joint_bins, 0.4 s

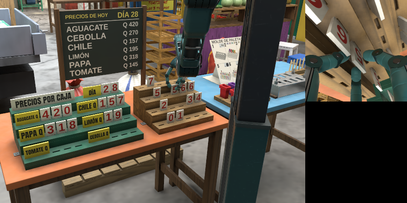R joints 79 25 82 -8 -81 -147, 185 -455 153, 20 17 -97, 32 92 22, 28, tips 0 -22 152, 20 11 153, -19 11 153. Torso joints 808. Base. Camera 60 1063 709, 14 -91 -39, -99 -16 2

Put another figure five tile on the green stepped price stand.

127 127 125 128 131 129 28 128 133 128 124 126 128 132 126 128 128 128 128 128
